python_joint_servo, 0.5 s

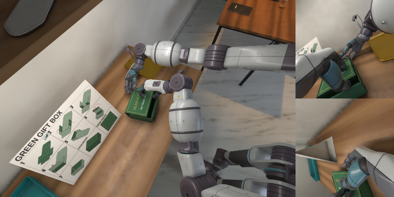R joints 58 19 -37 37 99 -88 38, 754 -101 77, -54 84 0, 47 30 -83, 40, tips 22 27 153, 30 88 154, 6 88 154. L joints 35 5 -53 100 -21 -91 63, 642 -114 79, 22 5 -97, -95 -23 -22, 46, tips 21 -24 153, 30 -91 154, 6 -91 155. Torso joints 563. Base. Camera 415 285 830, 26 -43 -87, -89 -46 -3
right.servo_j([1.004, 0.329, -0.640, 0.651, 1.724, -1.543, 0.662])
right.gripper.move(0.040)
right.move_thumb(0.022, 0.027, 0.153)
right.move_index(0.030, 0.088, 0.154)
right.move_middle(0.006, 0.088, 0.154)
left.servo_j([0.616, 0.086, -0.921, 1.745, -0.360, -1.586, 1.092])
left.gripper.move(0.046)
left.move_thumb(0.021, -0.024, 0.153)
left.move_index(0.030, -0.091, 0.154)
left.move_middle(0.006, -0.091, 0.155)
torso.move(0.563)
base.move(0.000, 0.000, 0.000)

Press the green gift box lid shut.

right.servo_j([1.010, 0.322, -0.641, 0.633, 1.722, -1.543, 0.653])
right.move_thumb(0.022, 0.028, 0.153)
right.move_index(0.030, 0.089, 0.154)
left.servo_j([0.615, 0.082, -0.907, 1.788, -0.337, -1.642, 1.058])
left.gripper.move(0.037)
left.move_thumb(0.021, -0.031, 0.153)
left.move_index(0.030, -0.086, 0.154)
left.move_middle(0.006, -0.085, 0.155)
